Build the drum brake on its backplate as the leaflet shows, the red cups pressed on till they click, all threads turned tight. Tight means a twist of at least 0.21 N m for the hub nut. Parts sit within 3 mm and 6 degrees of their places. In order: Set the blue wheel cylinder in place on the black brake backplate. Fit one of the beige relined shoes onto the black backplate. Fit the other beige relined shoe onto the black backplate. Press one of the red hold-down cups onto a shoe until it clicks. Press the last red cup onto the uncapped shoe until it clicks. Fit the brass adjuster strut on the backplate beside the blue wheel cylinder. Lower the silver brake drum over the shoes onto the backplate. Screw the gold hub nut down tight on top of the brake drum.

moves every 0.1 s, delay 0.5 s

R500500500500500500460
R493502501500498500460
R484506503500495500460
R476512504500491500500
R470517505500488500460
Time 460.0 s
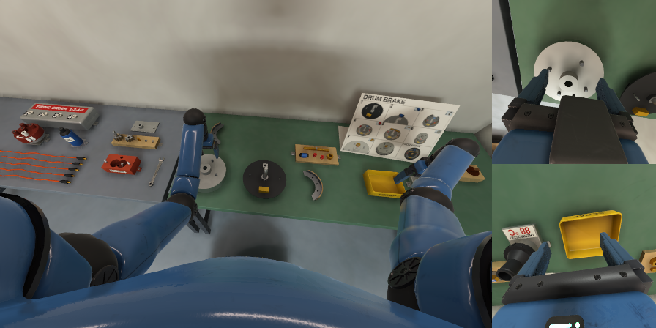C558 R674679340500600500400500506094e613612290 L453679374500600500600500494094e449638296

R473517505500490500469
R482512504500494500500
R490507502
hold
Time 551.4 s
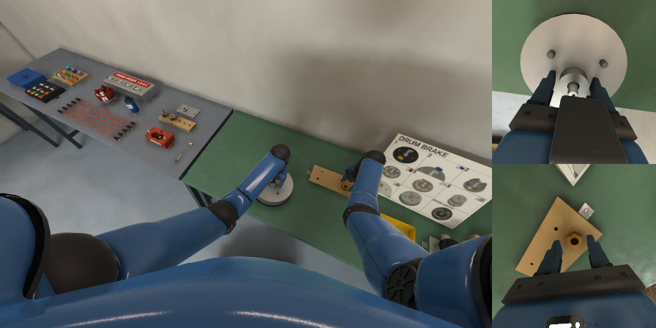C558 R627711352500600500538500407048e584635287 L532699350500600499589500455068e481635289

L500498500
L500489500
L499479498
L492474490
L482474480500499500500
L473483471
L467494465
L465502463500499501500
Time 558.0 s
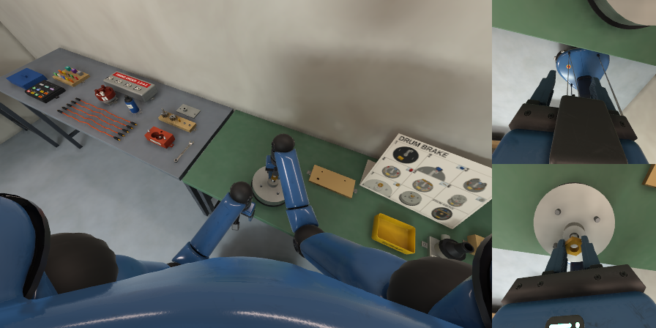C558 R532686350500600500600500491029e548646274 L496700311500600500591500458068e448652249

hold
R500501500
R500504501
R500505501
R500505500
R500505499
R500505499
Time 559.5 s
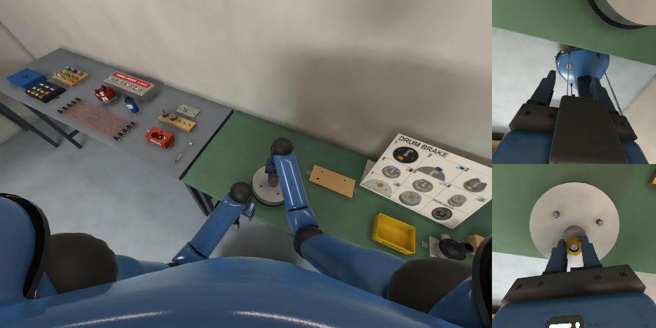C558 R532691350500600500600500491029e548646273 L496700311500600500591500458068e448652249

R500501500500549500500
R500501500500556500500
R500501500500557500500
R499501500500557500500
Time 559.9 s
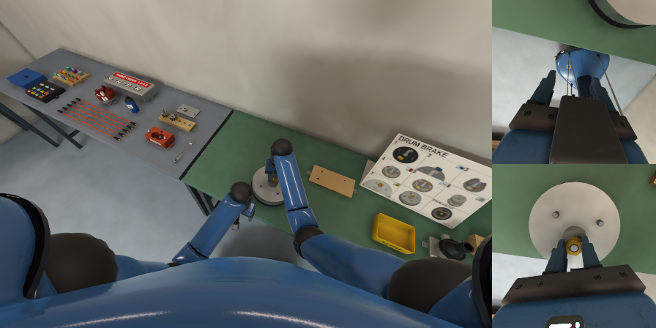C558 R532691351500600500600500491029e548646274 L496700311500600500591500458068e448652249

R499501500500557500500
R499501501500557500500
R499501501500557500500
R498501502500557500500
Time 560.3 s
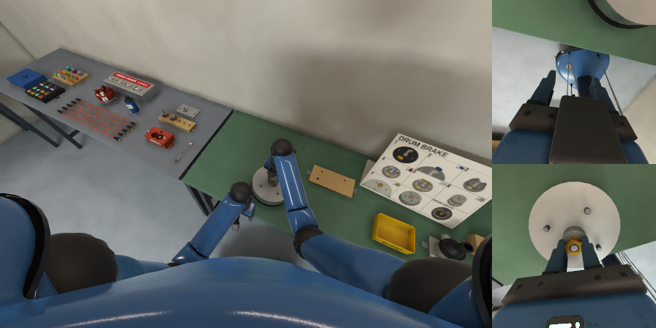C558 R532691350500600500571500430029e548646273 L496700311500600500591500458068e447652249

R498501502500557500500
R499500503500558500500
R499500503500558500500
R499500503501557500500
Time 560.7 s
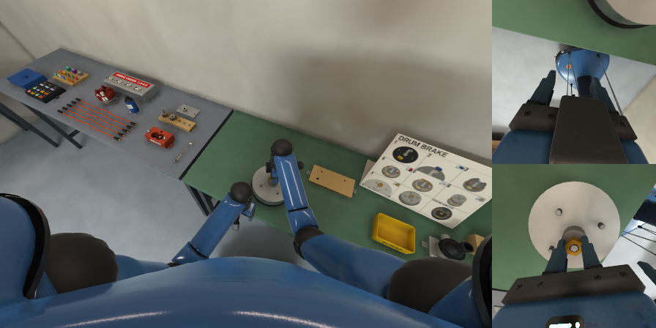C558 R532691350500600500493500400029e548646273 L496700311500600500591500458068e447652249

R499500504501557500500
R500500504501557500500
R500500504501557500500
R500500504501558500500
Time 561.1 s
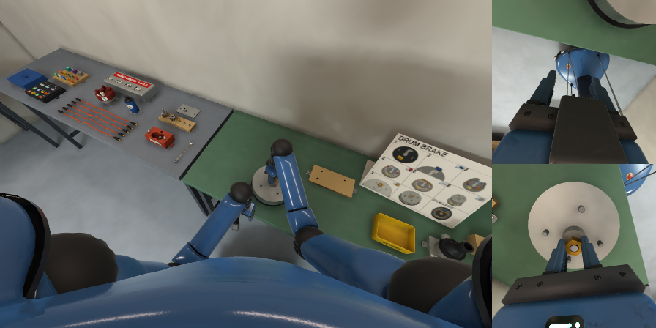C558 R532692350500600499419500442029e548646274 L496700311500600500591500458068e447652249

R501500504501558499500
R501500504500557499500
R502500503500557499500
R502500503500557499500
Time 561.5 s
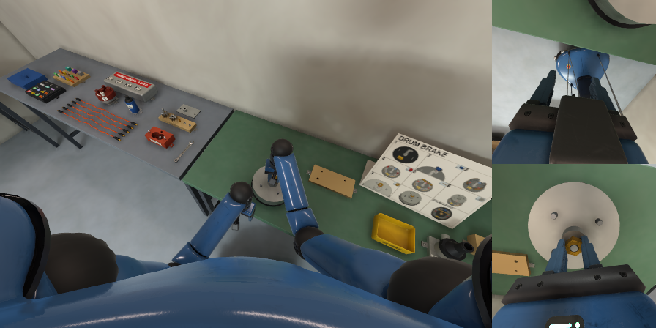C558 R532692350500600499403500524029e548646274 L496700311500600500591500458068e448652249

R502500503500557499500
R502500502500558499500
R502500502500558500500
R502500501500557500500
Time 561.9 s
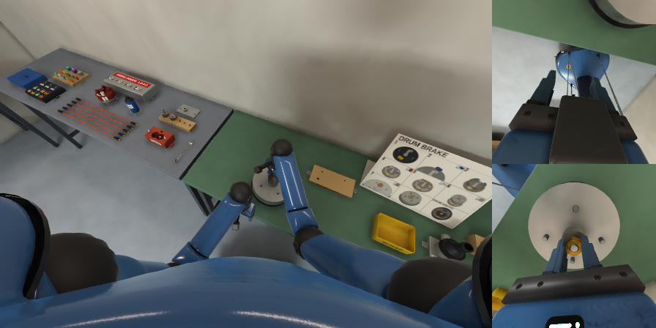C558 R532692350500600500456500590029e548646274 L496700311500600500591500458068e448652249

R502500501500554499513
R502500501500539500500
R502500500500521500500
R501500500500509499500
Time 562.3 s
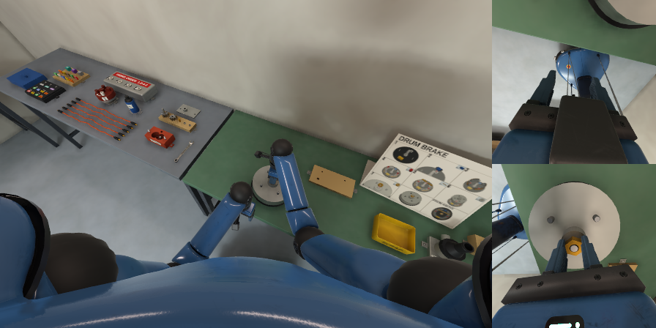C558 R532692350500600500540500591029e548646273 L496700311500600500591500458068e448652249

R501500500500503500500
hold
hold
hold
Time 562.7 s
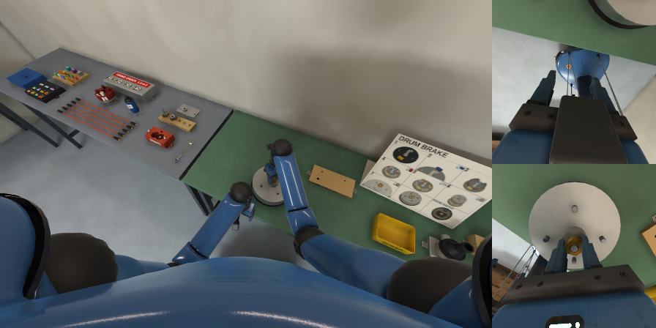C558 R532692350500600500588500547029e548646273 L496700311500600500591500458068e448652249

hold
hold
R500500500500477500500
R500500500500453500500
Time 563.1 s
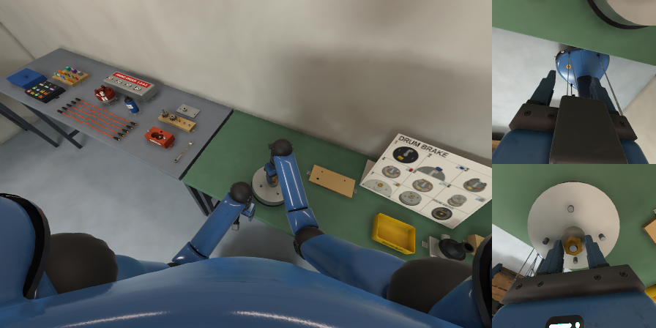C558 R532692350500600500591500542042e548646273 L496700311500600500591500458068e448652249

R500500500500445500500
R500499500500444500500
R500499500500444500500
R500500500500444500500
R500500500500445500500
R500500500500445500500
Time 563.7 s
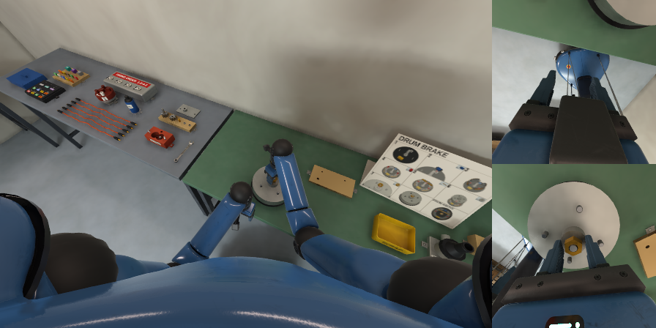C558 R532692350500600500571500571042e548646273 L496700311500600500591500458068e448652249

R500500500500444500500
R500500500500444500500
R500499500500444500500
R500499500500445500500
